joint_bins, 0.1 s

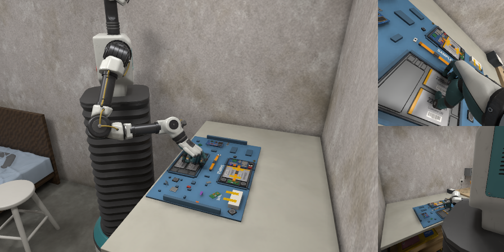R joints -24 32 115 1 -61 51, 330 -400 13, 0 0 -100, 86 -51 0, 30, tips 16 17 107, 17 78 108, 6 45 63, -11 43 56, -22 42 50. Torso joints 458. Base. Camera 129 -1439 682, 15 90 -40, 99 -17 0

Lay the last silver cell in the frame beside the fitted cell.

127 132 132 130 125 131 85 128 127 128 128 128 128 128 128 128 128 128 128 128 128 128 128 128 128 128
